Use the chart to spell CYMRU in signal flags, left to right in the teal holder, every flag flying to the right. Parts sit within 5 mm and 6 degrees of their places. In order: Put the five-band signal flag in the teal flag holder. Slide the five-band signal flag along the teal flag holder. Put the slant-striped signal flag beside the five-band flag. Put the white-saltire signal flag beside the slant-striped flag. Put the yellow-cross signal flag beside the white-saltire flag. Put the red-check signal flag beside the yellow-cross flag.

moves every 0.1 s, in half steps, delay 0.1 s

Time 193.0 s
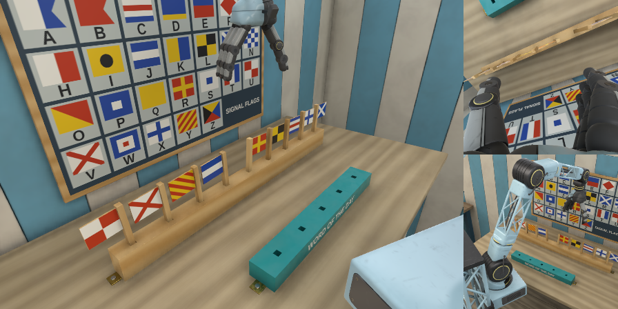C527 R516536453501600500407501463152t500408676i530590678m500590678r470590678e581436363

hold
B495500500
B484500500
B474500500
B473500500
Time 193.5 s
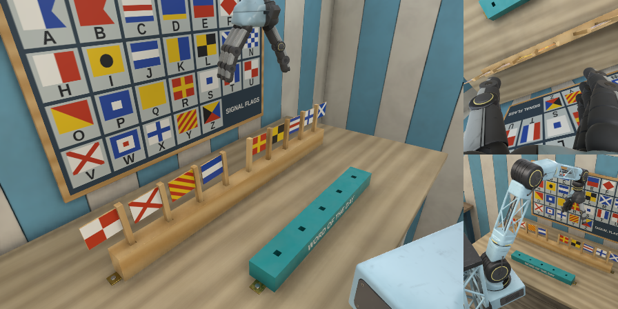C527 R518536448501600500407501463152t500408676i530590678m500590678r470590678e584436358

B484500500
hold
hold
hold
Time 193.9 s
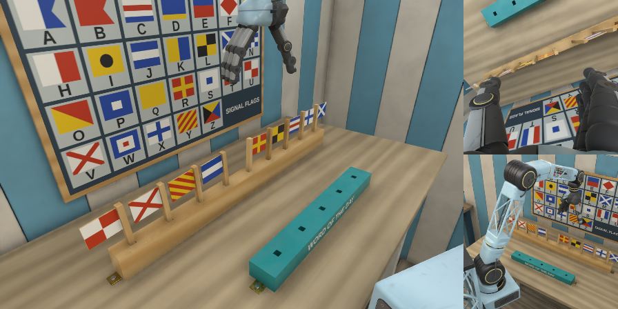C527 R519536444501600500407501463152t500408676i530590678m500590678r470590678e585436354

hold
Ri500502499r500502499
Ri500509496r500509496
Ri500517491r500517491
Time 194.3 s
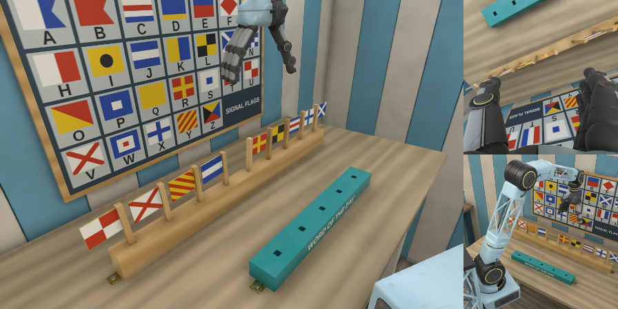C527 R519536444501600500407501463152t500408676i530593677m500590678r470593677e585436354

Ri500523488r500523488
Ri500520488r500520488
Ri500516489r500516489
Ri500510491r500510491
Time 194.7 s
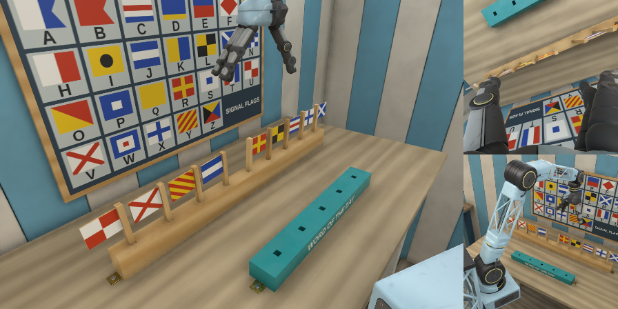C527 R519536444501600500407501463152t500407676i530616664m500590678r470616664e585436354

Ri500509492r500509492
Ri500505496r500505496
R503502501498504501500t500503500i500505496m500498500r500505496
R509508508496510499500t500506500m500494500
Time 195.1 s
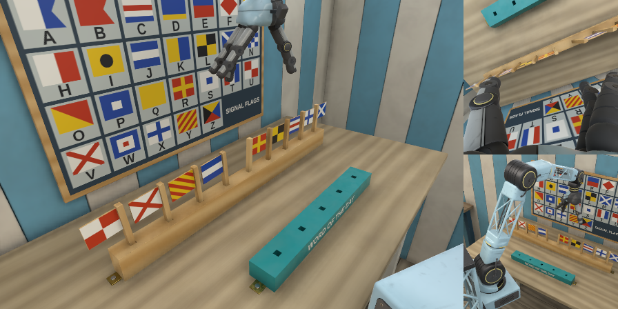C527 R520536444500600500407500464152t500408676i530623659m500590678r470623659e585436354

R520516517491522499500t500509500m500491500
R532526528485542499500t500510500m500490500
R546538540480556502500t500510499m500490499
R560550548477566505500t500509499m500490499
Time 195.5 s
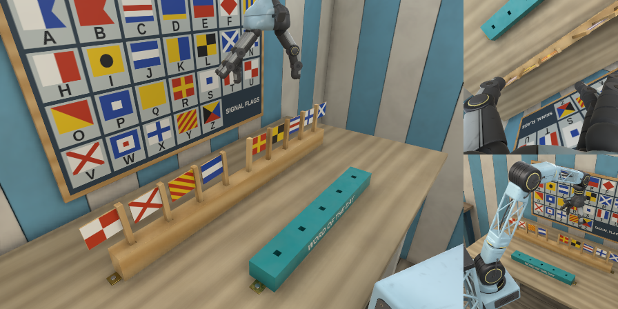C527 R526541449499599490400498493134t500420676i530623659m500577678r470623658e585440362

R565558551473570509500t500507500m500490500
R564562549474570510500t500506500m500490500
R558562542477570514500t500506500m500489500
R546558531482564514500t500507500m500488500
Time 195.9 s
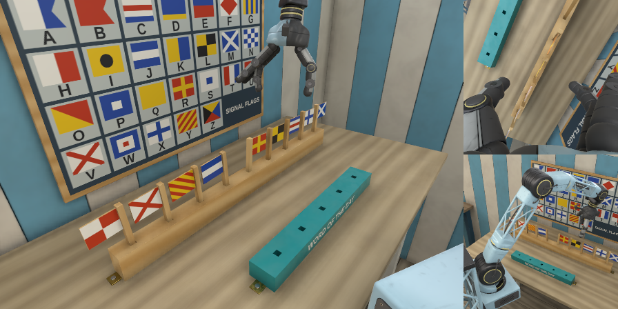C527 R539555460482595476411495545113t500428676i530623659m500564678r470623659e589446375

R534552521487554513500t500508500m500488500
R518542511492536509500t500508499m500488500
R509530503496520506500t500509500m500489500
R504516501499508504500t500509500m500489500
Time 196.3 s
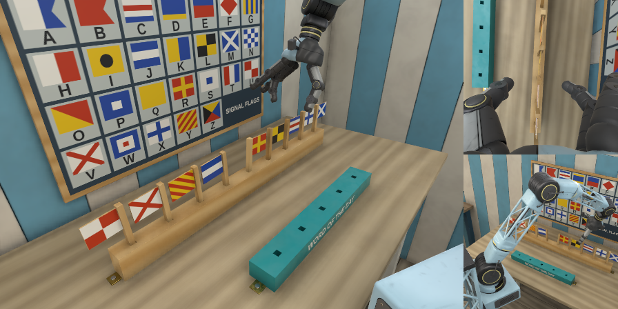C527 R544564463468592476429494570090t500436676i530623659m500550678r470623659e593449379

R500508500501502502500t500509500m500489500
Rt500509500m500488500
R500502500t500509500m500488500
Rt500509500m500488500
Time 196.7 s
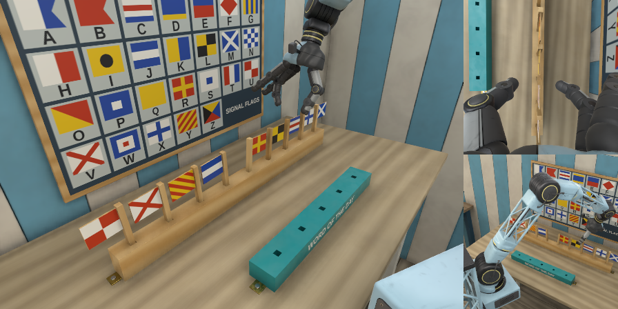C527 R544565463467591476430493571067t500446676i530623659m500537678r470623659e594449380

Rt500510500m500488500
Rt500511500m500494500
Rt500512500m500495500
Rt500512500m500496500
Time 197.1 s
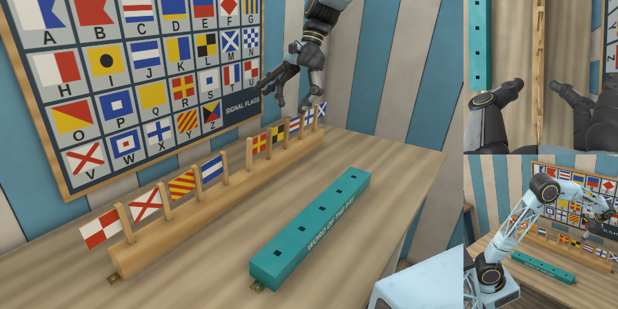C527 R544565463467591476429493571046t500458676i530623659m500526678r470623659e594449380

Rt500512500
Rt500512500
Rt500503499m500496499
Rt500509497i500499501m500484495r500499501
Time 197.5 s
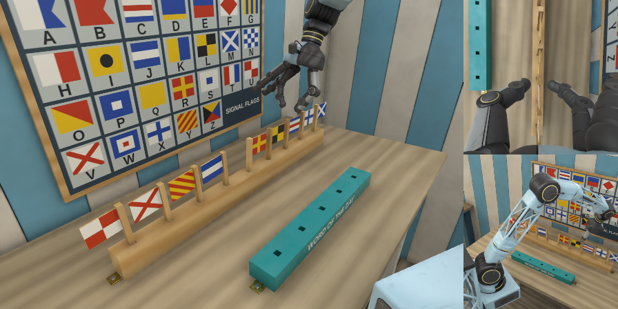C527 R544565463467591476429493570030t500470676i530623659m500523678r470623659e594449380

Rt500503500i500502498m500501500r500502498
R500506500t500504500i500502498m500504501r500502498
R498514501t500500501m500509502
R498524501t500502500i500503497m500504501r500503497
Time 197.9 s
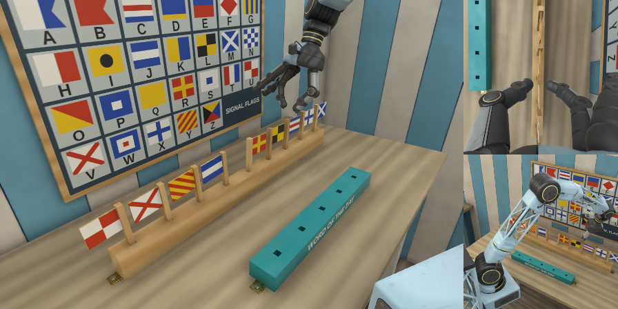C527 R544567463467591476429493570025t500473675i530622659m500522677r470622659e594449380

R498532501
R498536501t500501500
R497538499i500502498r500502498
R499536498t500503500m500496500
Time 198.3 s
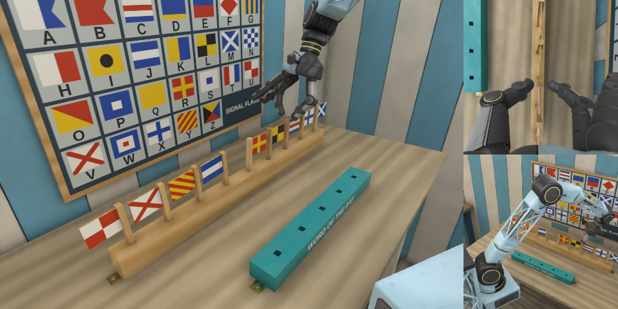C527 R543574463467591476429493570025t500474675i530622659m500523678r470622659e593452383

R499528498t500504500
R499518498m500495500
R500512500t500504500m500495500
R500506500t500504500m500495500
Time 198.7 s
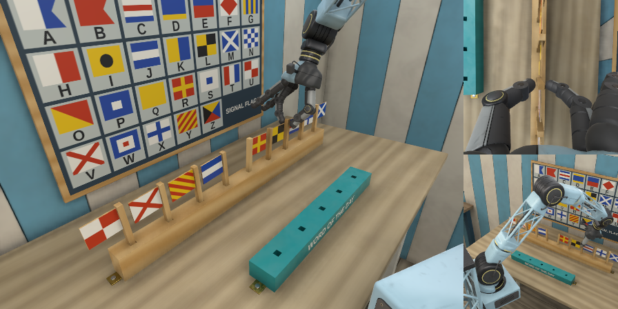C527 R543579462467591476429493570017t500478675i530622660m500518678r470622660e593453385

Rm500495500
Rt500504500m500495500
Rt500504500m500495500
Rt500502499m500495498
Rt500507497i500499500m500487494r500499500
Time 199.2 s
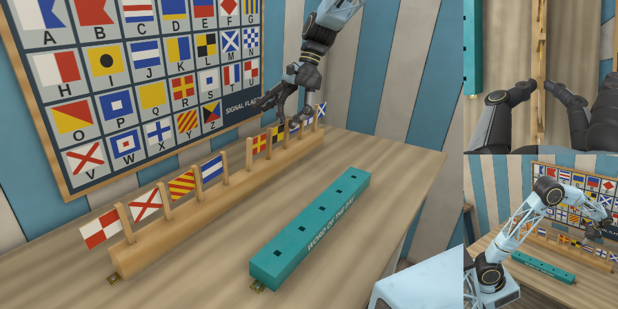C527 R543579462467591476429493570009t500482676i530622660m500514679r470622660e593453385

Rt500512495i500496504m500480490r500496504
Rt500513494i500493506m500480490r500493506
Rt500513495i500493505m500480491r500493505
R500492500i500493505r500493505
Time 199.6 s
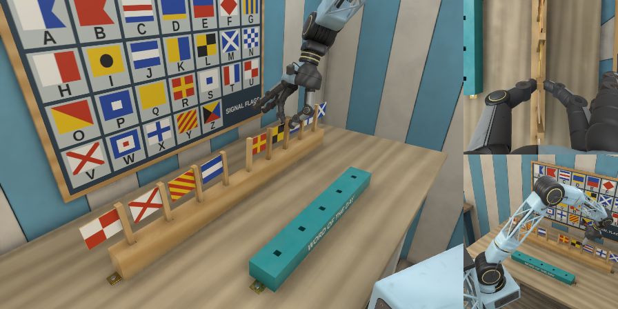C527 R543579462467591476429493570006t500482675i530616665m500512677r470616665e593453385

R500480500i500493504r500493504
R502470499i500493504r500493504
R504462501i500493504r500493504
R506456500i500492504r500492504
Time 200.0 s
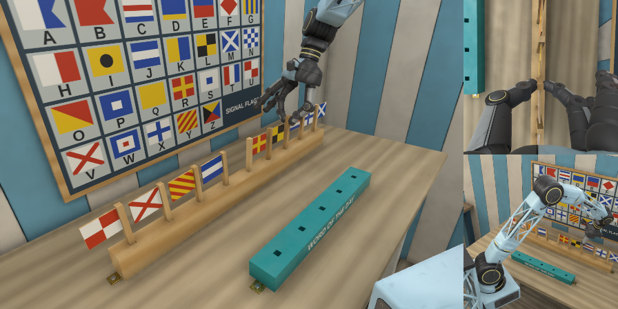C527 R543575462467591476429493570006t500483675i530606671m500512677r470606671e594451383

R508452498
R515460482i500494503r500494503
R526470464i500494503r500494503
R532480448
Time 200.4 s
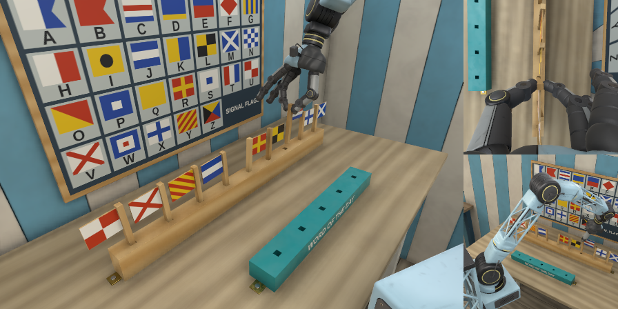C527 R546566460467592477429493570006t500483675i530599675m500512677r470599674e596446376

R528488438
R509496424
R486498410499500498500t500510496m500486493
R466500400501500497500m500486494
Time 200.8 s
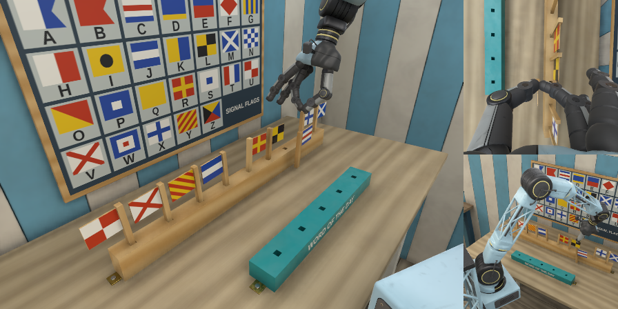C527 R550563445467592477430492571000t500487674i530595676m500505675r470595676e598439364

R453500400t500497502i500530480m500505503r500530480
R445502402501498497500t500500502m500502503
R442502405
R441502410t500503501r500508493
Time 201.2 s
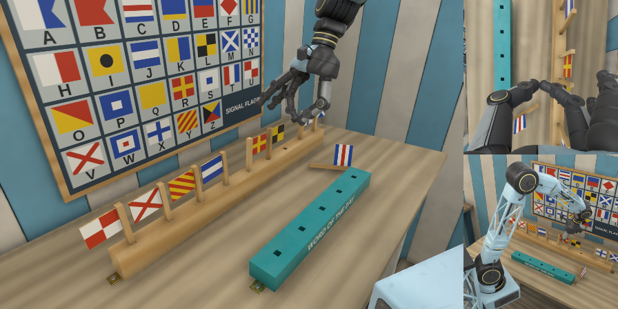C527 R539564424468592478429492570000t500485675i530620661m500508677r470620661e596432349

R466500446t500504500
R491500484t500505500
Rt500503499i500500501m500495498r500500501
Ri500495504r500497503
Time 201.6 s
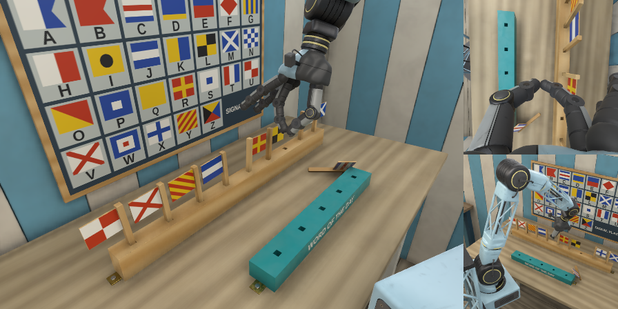C527 R533564414469592478429493570000t500488676i530625657m500508678r470624657e595431345

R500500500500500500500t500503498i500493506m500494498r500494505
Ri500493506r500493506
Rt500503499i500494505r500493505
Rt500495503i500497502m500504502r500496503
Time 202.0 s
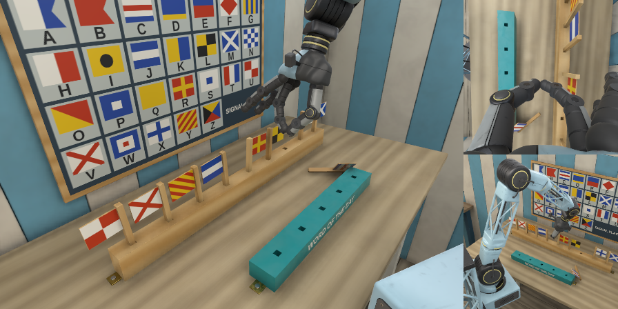C527 R533564414469592478429493570000t500488676i530618662m500507678r470619662e595431345

Rt500475508i500502499m500526507r500501499
Rt500448508i500507495m500555507r500507495
Rt500432500i500508494m500562502r500508493
Rt500446495m500558493r500506495
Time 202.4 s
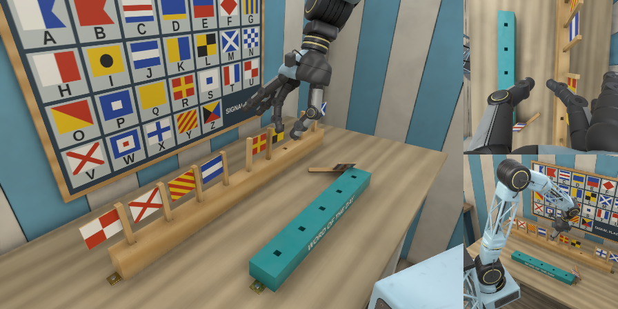C527 R533564414469592478429493570064t500456685i530621661m500544686r470621660e595431345

Ri500503497m500536492
Rt500481493
Rt500488495i500503497
Rt500494497i500503497m500501499
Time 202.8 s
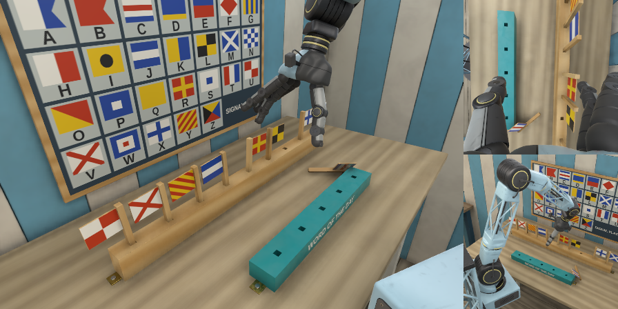C527 R533564414469592478429493570152t500413678i530622660m500589679r470625657e595431345

R506500506500496500500t500501498i500503497m500496499
R515500514501488497500t500506499m500493499
R528500527503476497500t500509500m500491500
R538500538504464494500t500510500m500491500
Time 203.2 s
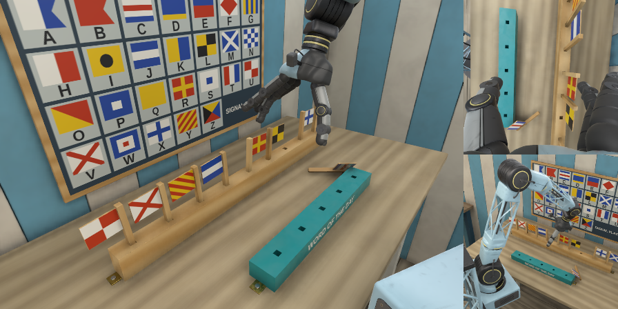C527 R536564416471593477425493565146t500414676i530621660m500584678r470625657e595432348

R544502545508450493500t500510500m500490500
R544504547512438492500t500508500m500489500
R543504543514430491500t500506500m500489500
R543504543517426493500t500505499m500489500
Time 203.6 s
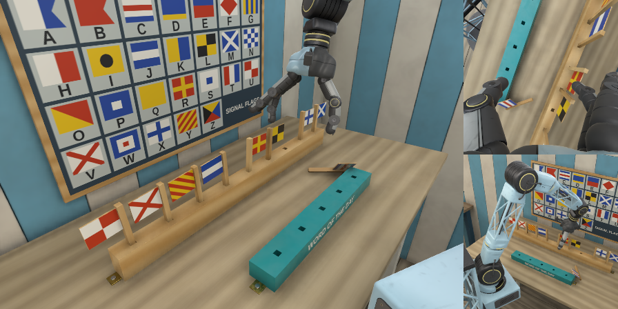C527 R545565426486596475405493529123t500425677i530621660m500571678r470625657e595435356

R545506542517424494500t500506499m500489500
R545506542518424496500t500507499m500489500
R545510542516424499500t500508500m500489500
R546516540518424503500t500509500m500488500
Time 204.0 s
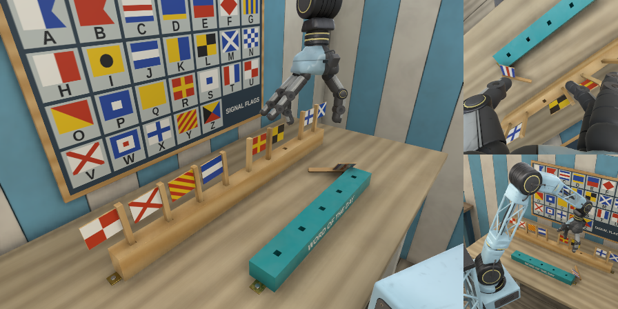C527 R555566435501598483404496472102t500432676i530621660m500557678r470625657e596436359

R544524538516426505500t500509500m500488496
R542532533516430505500t500509500m500488491
R531544526513440506500t500509500m500489487
R520554517511452507500t500509500m500490486
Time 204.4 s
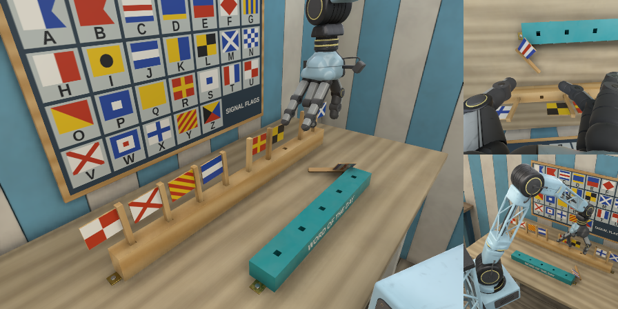C527 R565572444503600495433498426077t500441676i530621660m500541672r470625657e601437361

R509562510508466506500t500509499m500496492
R505564503505478503500t500510495m500497495
R500564500503490501500t500511490m500497498
R500564500t500511486
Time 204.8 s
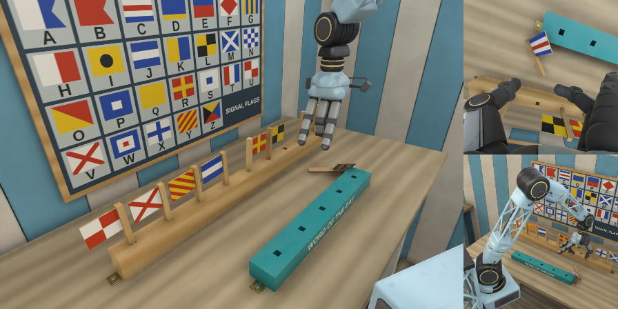C527 R567586445500600500453500412058t500453673i530621660m500534661r470625657e603441368

R502558499t500510486
R500546500t500507495m500498500r500499501
R499530498t500500503i500501499m500493498r500496504
R499518498t500496503i500504497m500500501r500499500
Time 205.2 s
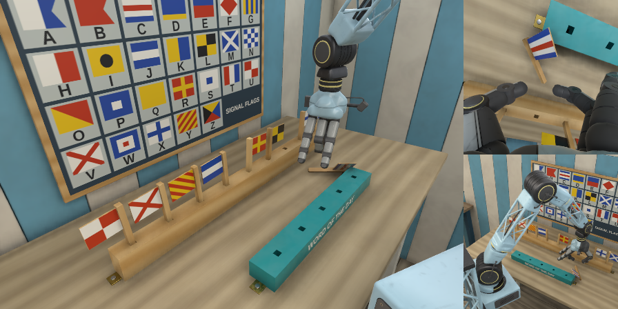C527 R567597445500600500453500412043t500465660i530621660m500531660r470625657e602445374

Rt500500497m500502501r500501499
R502502499t500503495
Rt500502498i500500499m500496498r500500501
R500500500t500498501i500501499m500501500r500501500
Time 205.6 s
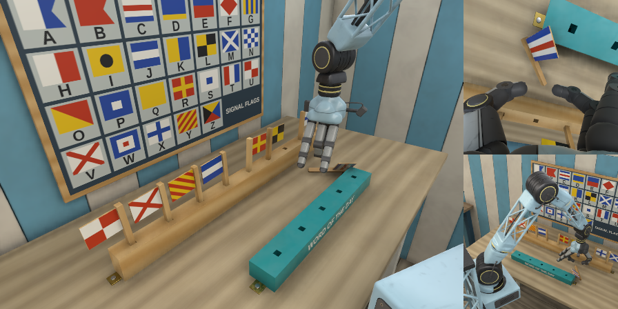C527 R567599445500600500453500412043t500465659i530624657m500531660r470625657e602445375

Rt500498500m500501500
Rt500502499
hold
hold
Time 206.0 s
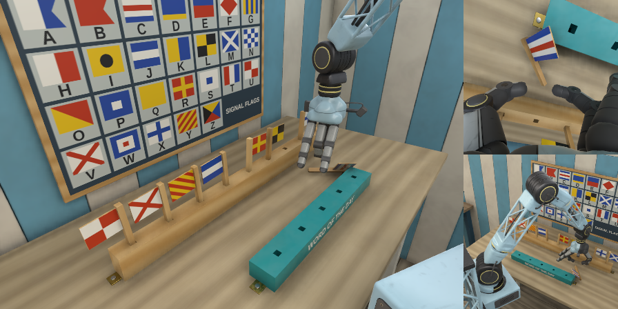C527 R567599445500600500453500412044t500464659i530625657m500531660r470625657e602445375

R503508501t500501499m500499500
R505518503t500502499
R505528503
R503534501t500501500
